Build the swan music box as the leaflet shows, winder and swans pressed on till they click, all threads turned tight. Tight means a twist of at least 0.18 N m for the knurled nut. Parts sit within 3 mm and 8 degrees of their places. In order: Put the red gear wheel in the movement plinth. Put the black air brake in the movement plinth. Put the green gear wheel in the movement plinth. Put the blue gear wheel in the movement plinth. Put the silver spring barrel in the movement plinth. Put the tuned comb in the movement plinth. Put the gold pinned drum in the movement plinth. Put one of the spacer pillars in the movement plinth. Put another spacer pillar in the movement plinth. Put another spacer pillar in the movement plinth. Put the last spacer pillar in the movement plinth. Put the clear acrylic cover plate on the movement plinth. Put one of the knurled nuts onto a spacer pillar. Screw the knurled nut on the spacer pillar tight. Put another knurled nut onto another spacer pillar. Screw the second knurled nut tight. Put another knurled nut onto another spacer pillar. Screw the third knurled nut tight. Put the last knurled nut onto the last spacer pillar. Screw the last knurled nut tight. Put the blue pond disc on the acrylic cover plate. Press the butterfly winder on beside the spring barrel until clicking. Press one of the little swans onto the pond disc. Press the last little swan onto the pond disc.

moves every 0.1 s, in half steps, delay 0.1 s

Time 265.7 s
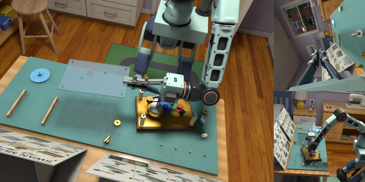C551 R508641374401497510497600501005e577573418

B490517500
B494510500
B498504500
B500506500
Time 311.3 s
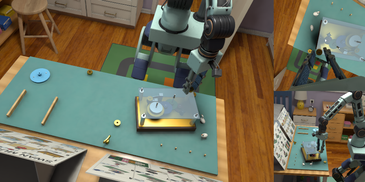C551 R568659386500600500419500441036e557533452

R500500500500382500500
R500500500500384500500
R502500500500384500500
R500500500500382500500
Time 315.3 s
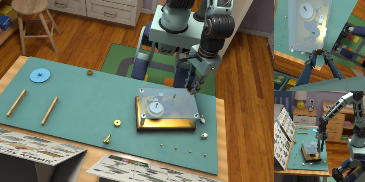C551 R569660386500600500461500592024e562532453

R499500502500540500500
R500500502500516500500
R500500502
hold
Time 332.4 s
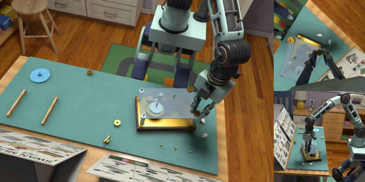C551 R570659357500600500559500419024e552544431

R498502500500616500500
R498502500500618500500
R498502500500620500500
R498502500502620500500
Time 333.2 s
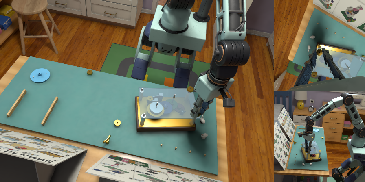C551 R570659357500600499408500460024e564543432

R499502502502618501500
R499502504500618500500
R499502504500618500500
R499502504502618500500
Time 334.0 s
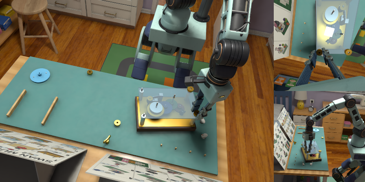C551 R570659357500600500480500598024e576544433

R501502504502620500500
R500502502502616500500
R502502501502618500500
R502502501502616500500
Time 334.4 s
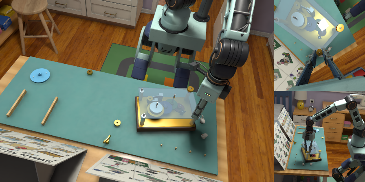C551 R570659357500600500565500576024e582545433

R502502501502610500512
R502502501502566500500
R500500500500510500500
R498500499500450500500
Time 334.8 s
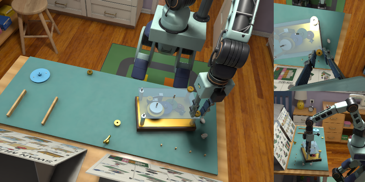C551 R570659358500600500599500515034e589548433

R498500500500404500500
R500500500500386500500
R500498502500384500500
R500500500500382500500e473492500
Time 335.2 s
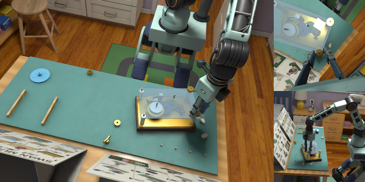C551 R570659358500600500581500559036e583546433

R498500500500380500500
R500500500500384500500
R498498500500384498500
R498500500500384498500
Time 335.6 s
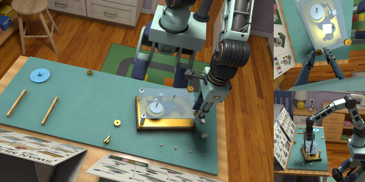C551 R570659358500600500493500600036e577544433

R498500499500382500500
R500500498500382500500
R500500500500382500500
R500500500500384500500
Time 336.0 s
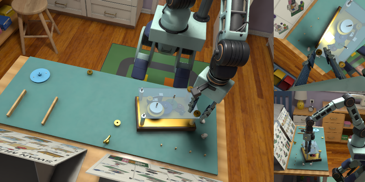C551 R570659358500600500418500558036e570543432

R502500500500380500500
R500500498500380500500
R500500498500384500500
R500500500500384500500
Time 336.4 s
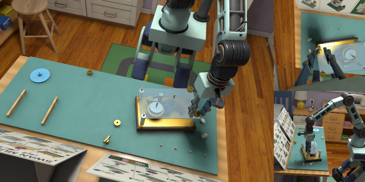C551 R570659358500600500401500483036e564543432

R500500500500382500500
R500500500500384500500
R500500500500384500500
R502500500500382500500e479504497
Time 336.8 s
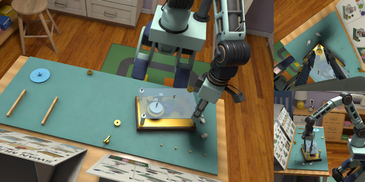C551 R570659357500600500451500413036e559543431

R500500500500382500500
R500500500500382500500
R500500500502382500500
R500502502502382500500
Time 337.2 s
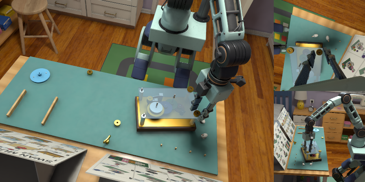C551 R570659357500600500547500412036e553544431

R500502500500380498500
R500500500500382498500
R500500502500390500464
R500500500500436500500
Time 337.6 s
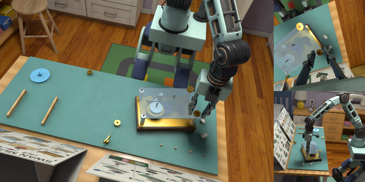C551 R570659357500600500598500482036e546546430

R500500500500482500500
R502500500
hold
hold
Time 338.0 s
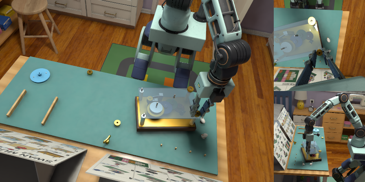C551 R570659358500600501600500509025e544546429

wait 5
R502500500
hold
hold
R502500500500550500500
R502500500500600500500
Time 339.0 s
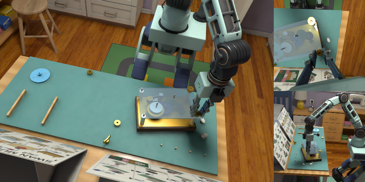C551 R570659358500600501600500509024e544546429

R502500500500616500500
R502500500500618500500
R500500500500618500500
R500500500500618500500
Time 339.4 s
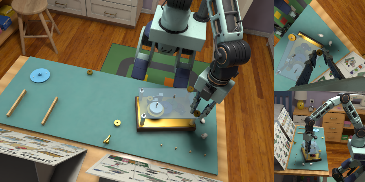C551 R570659357500600500567500426024e550545430

R500500500500618500500
R498500500500618502500
R498500500500620502500
R498500500500618500500
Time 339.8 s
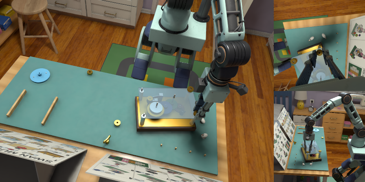C551 R570659357500600500485500401024e556544431

R499500502500618500500e534496504
R499500502502618500500
R499500502502618501500
R499500504502620500500
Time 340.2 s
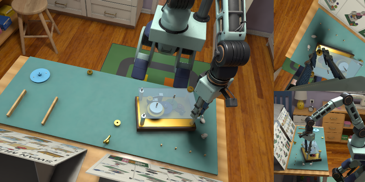C551 R570659357500600500414500450024e563543432

R499500504502620500500
R499500504502616500500
R499500504502616500500
R501500506502618500500
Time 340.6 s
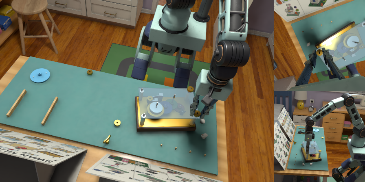C551 R570659357500600500407500536024e568543432

R501500506502618500500
R501500506502618500500
R503500505502618500500
R503500505502616500500
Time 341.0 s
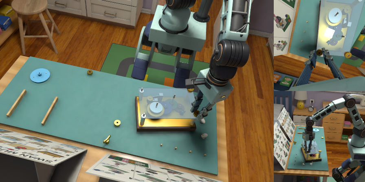C551 R570659357500600500470500596024e574544433

R503500503502616500500
R503500503502616500500
R505500503502618500500e539512501
R504500501502618500500
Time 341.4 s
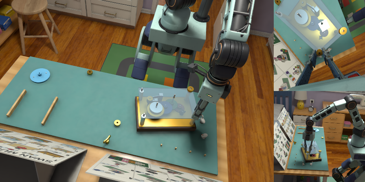C551 R570659357500600500556500583024e581545433

R504500501502616500500
R504500501500608500511
R504500501500564500500
R502500500502510500500
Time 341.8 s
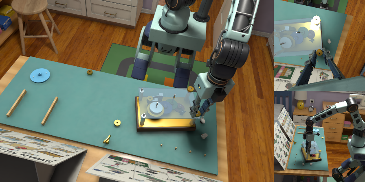C551 R570659358500600500597500523025e589548433

R498502500502450500500
R498502500500404500500
R498500500498386500500
R500498500500382500500
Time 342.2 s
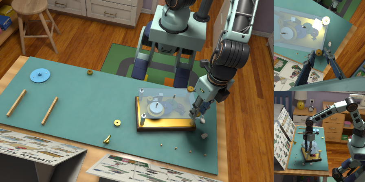C551 R570659358500600500581500559036e586547433

R500500502500382500500
R500500500500382500500
R498500500500382500500
R498498500500384500500
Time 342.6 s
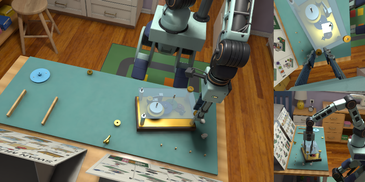C551 R570659358500600500506500600036e579545433

R498500500500382500500
R500500500500382500500
R500500498500382498500
R500500500500384498500
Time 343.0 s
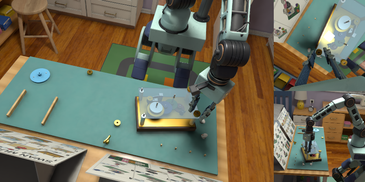C551 R570659358500600500426500567036e572543433

R500500500500382500500
R500500500500384500500
R500500498500382500500
R500500498500382500500
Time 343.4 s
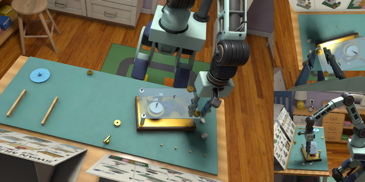C551 R570659358500600500400500495036e566543432

R502500500500382500500
R500500500500384500500e483502496
R500500500500380500500
R502500500500382500500
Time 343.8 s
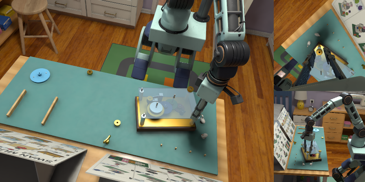C551 R570659357500600500451500413036e560543431

R500500500500382500500
R500500500500382500500
R500500500500384500500
R500500500500382500500
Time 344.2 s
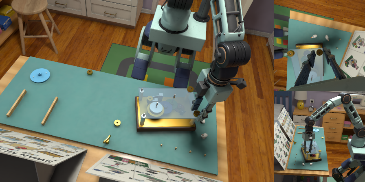C551 R570659357500600501537501407036e555544431

R500500500500384500500
R500500500500382498500
R500500502500382498500
R500500502500392500464
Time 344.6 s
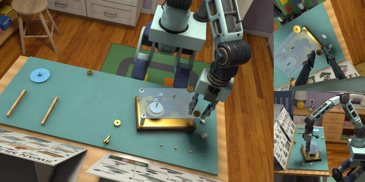C551 R570659357500600500595500470036e548545430

R502500500500434500500
hold
hold
hold
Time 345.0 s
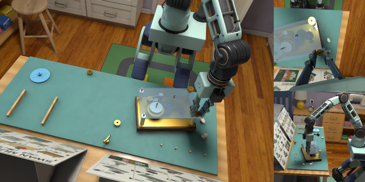C551 R570659357500600500600500510024e544546429

hold
R502500500500502500500
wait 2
R502500500500550500500
R502502500500600500500
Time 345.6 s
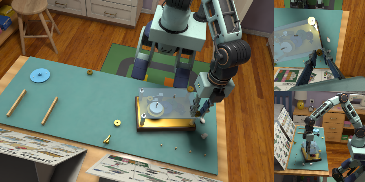C551 R570659357500600500600500505024e544546429

R502502500500620500500
R502500500500618500500
R500500500500618500500
R500502500500616500500
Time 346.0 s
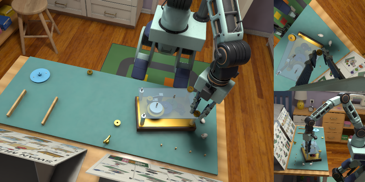C551 R570659357500600501567500425024e550545430

R500500500500618500500
R498500500500620500500
R498500500500616500500
R498500500500616502500
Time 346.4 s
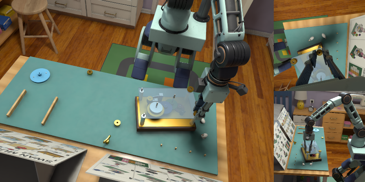C551 R570659357500600500484500401024e556544431

R499500502500618502500
R499500502500618500500
R499500502500616500500
R499502502502616500500
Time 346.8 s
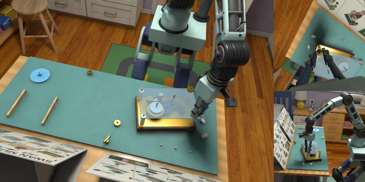C551 R570659357500600500419500441024e562543432

R499500504502618500500e533502502
R499500504502618500500
R499500504502618500500
R501500504502618500500
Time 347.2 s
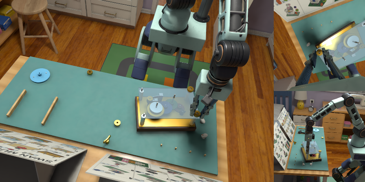C551 R570659357500600500403500526024e569543432

R501500504502618500500
R501500506502616500500
R501500504502616500500
R503502503502618500500
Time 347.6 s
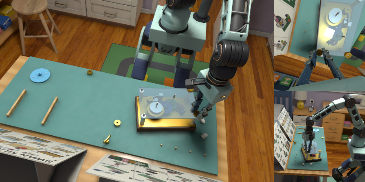C551 R570659357500600500470500595024e575544433

R503502503502618500500
R503502503502616500500
R505502503502616500500
R504502501502616500500
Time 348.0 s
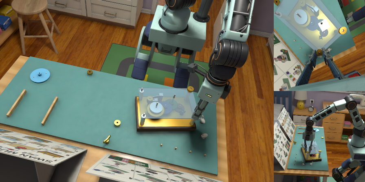C551 R570659357500600500556500583024e581545433

R504502501502616500500
R504502501502608500512e541516498
R504500501502566500500
R502500500502508500500
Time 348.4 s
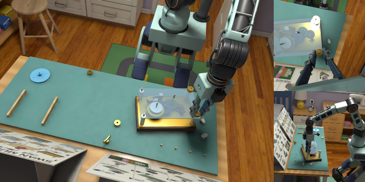C551 R570659358500600500599500517030e589548433

R496502501500450500500
R498502500500404500500
R500500500500386500500
R500498500500384500500
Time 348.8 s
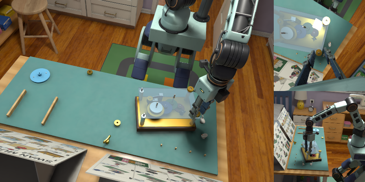C551 R570660358500600501587500550036e586547433

R498500500500382500500
R498500500500384500500
R500500500500382498500
R500498500500382498500
